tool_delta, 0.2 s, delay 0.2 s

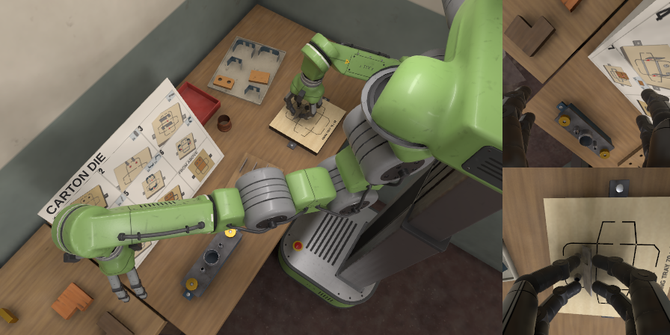R 149 933 644, -7 100 5, 83 8 -55, 13, tips 18 -14 146, 18 15 147, -18 14 146, -18 -14 147. L -263 815 159, 0 100 0, -18 0 98, 126, tips 18 74 147, 18 -74 147, -18 -74 147, -18 74 147. Base. Camera 979, 0 90 43, 100 0 0

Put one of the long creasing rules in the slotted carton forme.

R500498502502500500499t500500500i500500500m500501500r500500500 L500500500 B500500500
